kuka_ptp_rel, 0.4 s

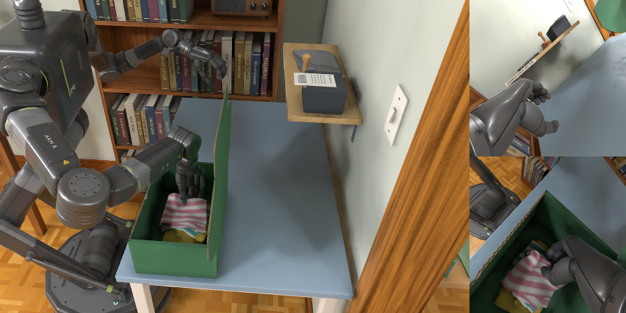R joints 65 48 -82 107 75 -73 -28, 388 -191 827, -3 -42 -91, 7 90 -42, 7, tips 15 37 123, 21 59 125, 4 60 125, -13 59 121, -28 61 110. L joints -3 41 20 116 69 -56 -23, 454 353 951, 43 -19 -88, -80 36 -47, 50, tips 15 -14 124, 21 -79 126, 4 -79 125, -13 -80 122, -28 -82 109. Torso joints 310. Base. Camera 526 -984 1623, 1 78 -62, 100 0 1

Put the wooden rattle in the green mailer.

R: PTP_REL {A1 -0.55, A2 0.78, A3 1.08, A4 0.31, A5 1.43, A6 1.83, A7 -1.09}
R: GRIP(40.6)
R: SET_thumb({thumb_x 0.4, thumb_y -14.8, thumb_z 0.4})
R: SET_index({index_x -0.1, index_y 12.9, index_z 0.1})
R: SET_middle({middle_x 0.0, middle_y 13.4, middle_z 1.1})
R: SET_ring({ring_x 0.0, ring_y 13.5, ring_z 0.0})
R: SET_little({little_x 0.2, little_y 15.1, little_z 0.1})
L: GRIP(49.8)
